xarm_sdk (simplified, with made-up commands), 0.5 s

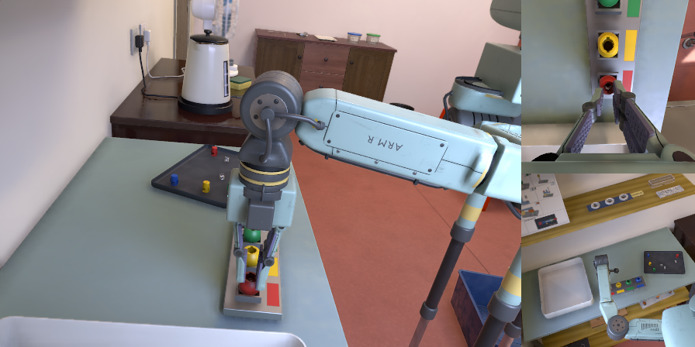R 615 384 65, 0 0 -100, -99 -13 0, 15. Camera 579 837 440, 8 -90 -44, -98 -14 11
arm.set_servo_cartesian([614.9, 384.0, 64.5, 180.0, 0.0, -82.5])
arm.set_gripper_position(109)

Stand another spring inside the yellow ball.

arm.set_servo_cartesian([614.9, 383.9, 70.5, 180.0, 0.0, -82.5])
arm.set_gripper_position(153)
